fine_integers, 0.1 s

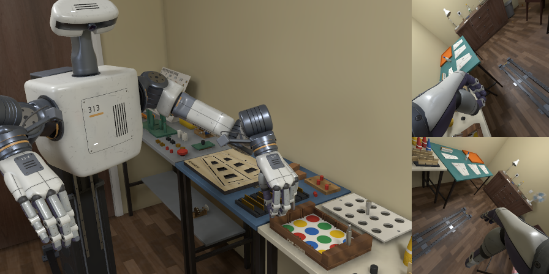R 445 -368 369, 0 0 -100, 100 0 0, 96, tips 15 -12 123, 21 106 124, 4 106 125, -13 107 122, -28 104 102. L 619 86 244, 0 -1 -100, -91 42 0, 0, tips 16 -42 121, 23 -55 124, 6 -56 123, -10 -40 65, -21 -39 59. Base. Camera 1075 -665 751, -62 71 -34, 76 65 -5
44456,-36824,36893,22202,22220,7,9600,1493,-1202,12307,2112,10564,12424,394,10632,12533,-1255,10668,12163,-2814,10436,10223,61877,8611,24359,16850,-26452,41,0,1602,-4153,12116,2297,-5506,12373,604,-5595,12314,-985,-4029,6483,-2109,-3917,5878,0,0,0

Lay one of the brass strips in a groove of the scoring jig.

44454,-36825,36882,22203,22222,5,9600,1492,-1200,12307,2112,10562,12425,393,10631,12533,-1256,10666,12164,-2815,10434,10224,61878,8603,24306,16824,-26489,8,1213,1494,-3288,12447,2408,-6093,12503,597,-6035,12501,-990,-3952,6580,-2064,-3917,5932,0,0,-2
